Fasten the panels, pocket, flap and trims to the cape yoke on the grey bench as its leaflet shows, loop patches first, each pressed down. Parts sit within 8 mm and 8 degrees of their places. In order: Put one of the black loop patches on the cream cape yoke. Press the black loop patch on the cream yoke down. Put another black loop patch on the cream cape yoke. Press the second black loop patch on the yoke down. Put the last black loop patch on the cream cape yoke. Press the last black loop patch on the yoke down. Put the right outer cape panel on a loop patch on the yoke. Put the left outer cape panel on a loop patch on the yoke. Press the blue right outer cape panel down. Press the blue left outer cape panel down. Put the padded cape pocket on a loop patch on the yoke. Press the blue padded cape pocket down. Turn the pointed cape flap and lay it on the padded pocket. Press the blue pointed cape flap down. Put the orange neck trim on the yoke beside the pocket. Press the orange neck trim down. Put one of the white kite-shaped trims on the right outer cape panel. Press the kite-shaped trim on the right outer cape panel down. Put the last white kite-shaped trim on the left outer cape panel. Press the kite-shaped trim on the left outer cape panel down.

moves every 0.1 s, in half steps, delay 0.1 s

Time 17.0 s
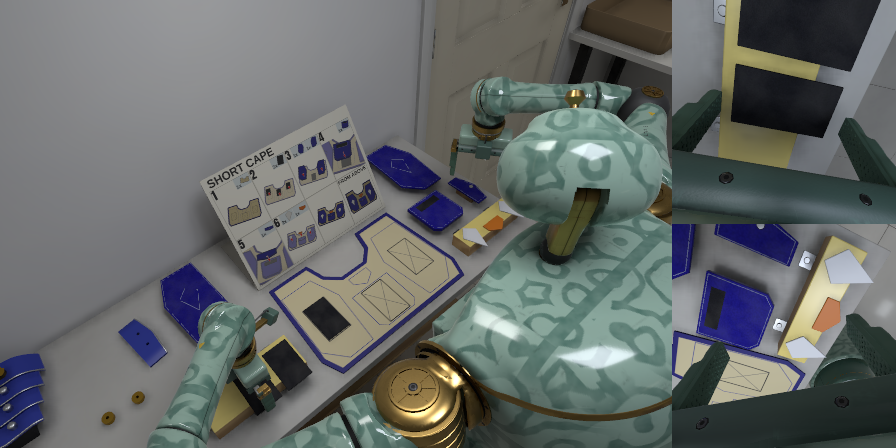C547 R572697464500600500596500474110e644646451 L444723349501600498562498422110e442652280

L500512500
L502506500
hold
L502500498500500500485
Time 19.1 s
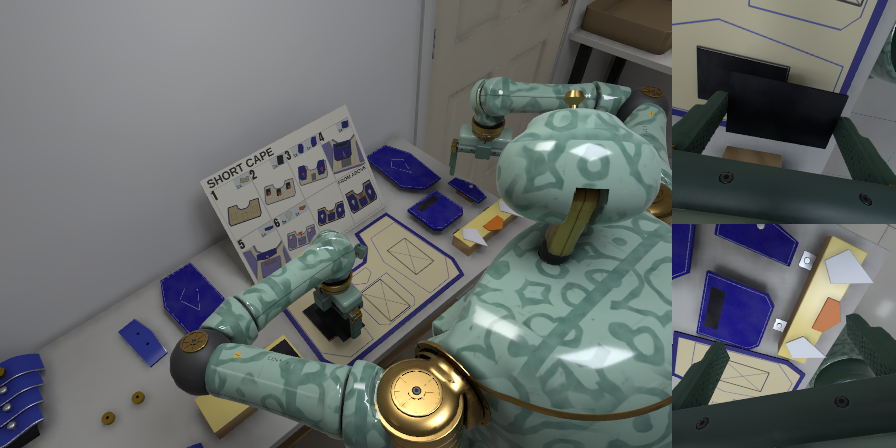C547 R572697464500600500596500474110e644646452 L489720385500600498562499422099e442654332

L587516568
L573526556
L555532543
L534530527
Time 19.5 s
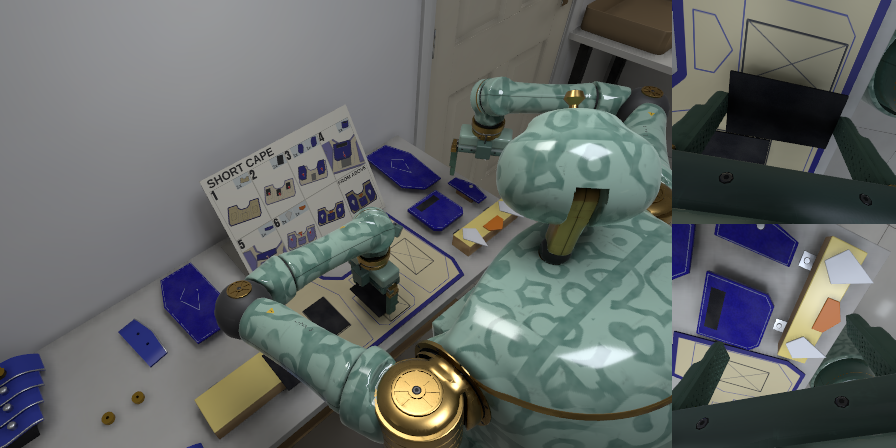C547 R572697464500600500596500474110e644646452 L508724400500600498562498422099e454657353

L518524516
L507512507
hold
hold
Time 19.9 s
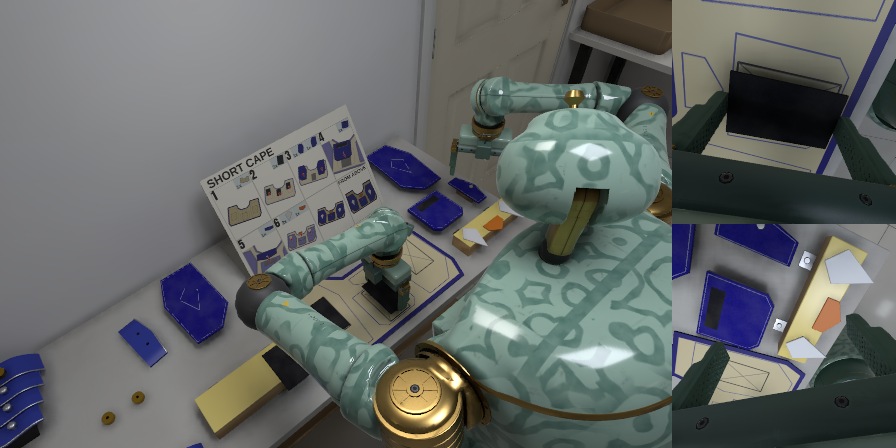C547 R572697464500600500596500474110e644646451 L513729404500600499562499422099e459661358

hold
hold
L500512498
L500524498
L500524498
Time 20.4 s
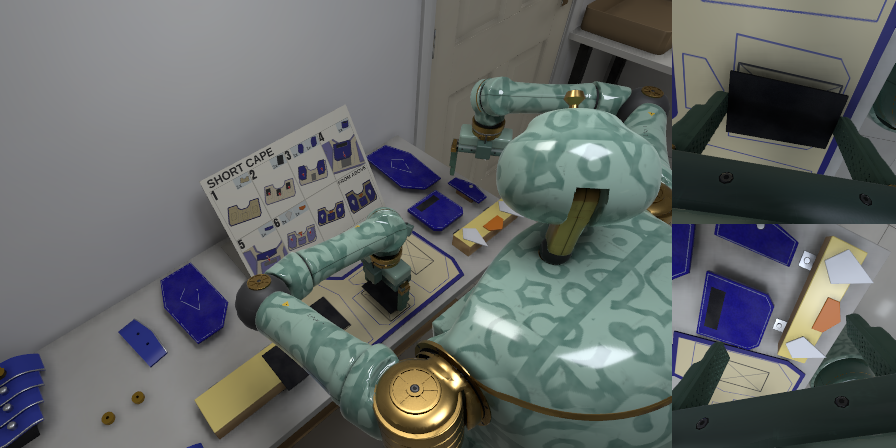C547 R572697464500600500596500474110e644646451 L513731404500600499562499422099e460663357

L500518498
L502514498
hold
L500502500
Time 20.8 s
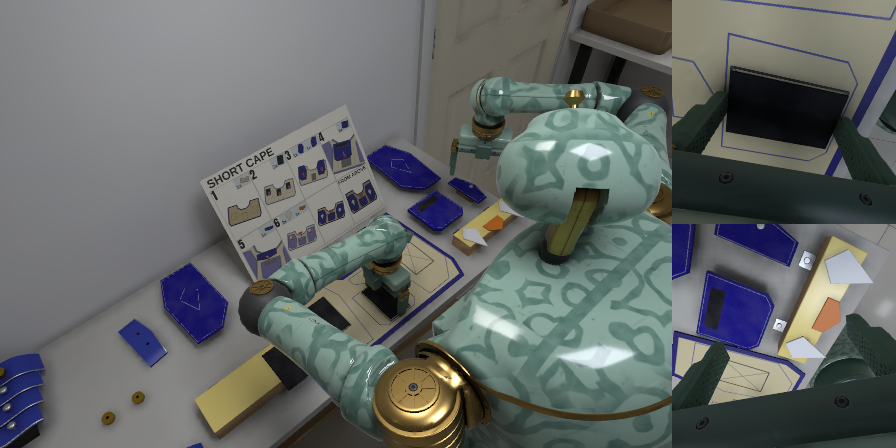C547 R572697464500600500596500474110e644646451 L513735404500600499562499422099e460665357

L500502500500500500511
hold
hold
hold
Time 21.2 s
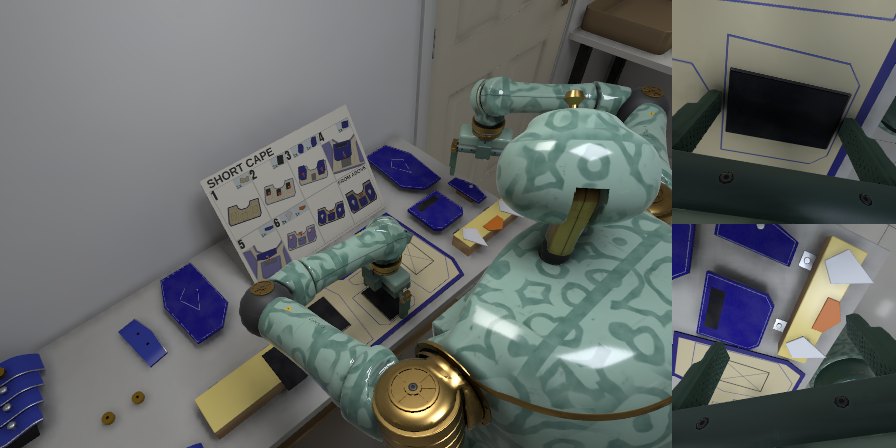C547 R572697464500600500596500474110e644646451 L513735404500600499562499422110e460665357

L500496498
L500484498
L500474500500500500460
L502482500500500500460
L502498498500500500461
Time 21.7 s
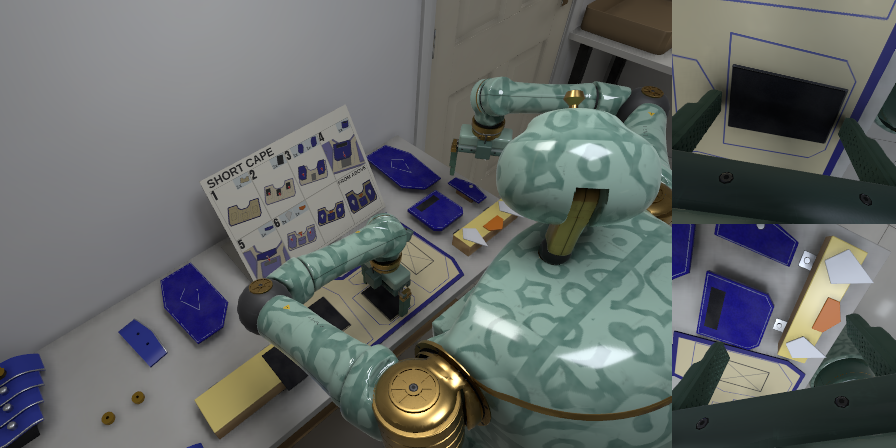C547 R572697464500600500596500474110e644646451 L513732404500600499562499422101e459663357

L500510500
L500516500
L502520498
L500520498
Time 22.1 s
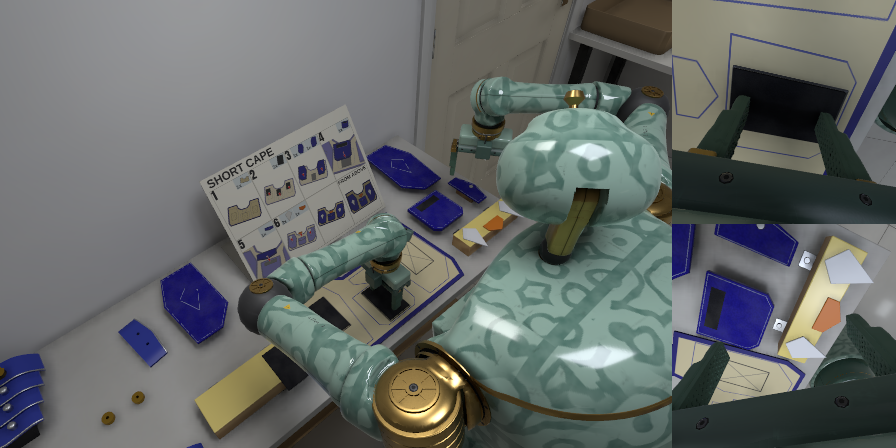C547 R572697464500600500596500474110e644646451 L513734404500600499562499422062e460664357

hold
L500514498
hold
hold
L497492496
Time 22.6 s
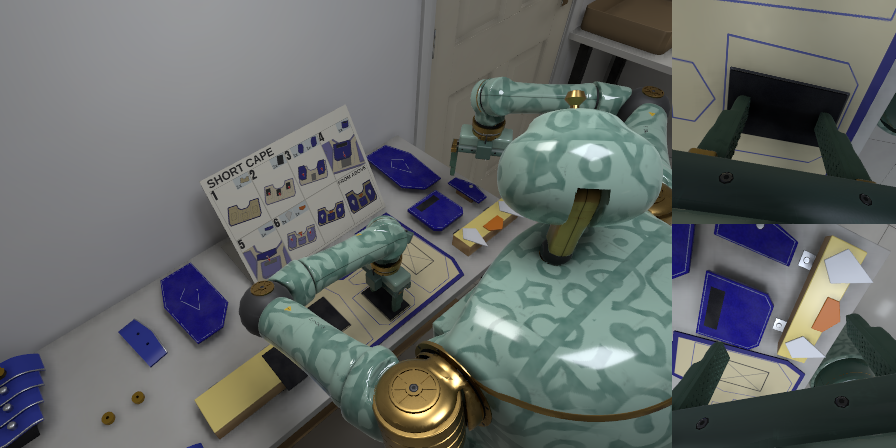C547 R572697464500600500596500474110e644646451 L513735404500600499562499422062e460665357

L491470491498500500540
L473440478500500500540
L452428460500500500539
L431446443
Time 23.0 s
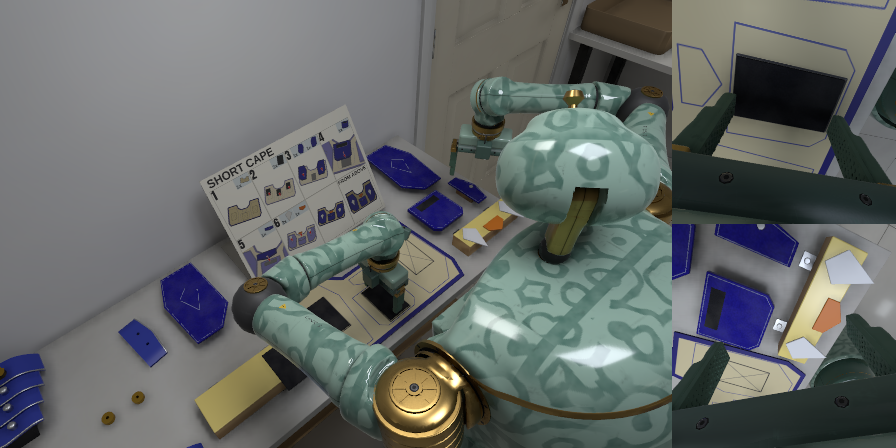C547 R572697464500600500596500474110e644647452 L510728402500600499562499422101e457660355

L418472433e441484410
L413488430
L411496428
L411500428
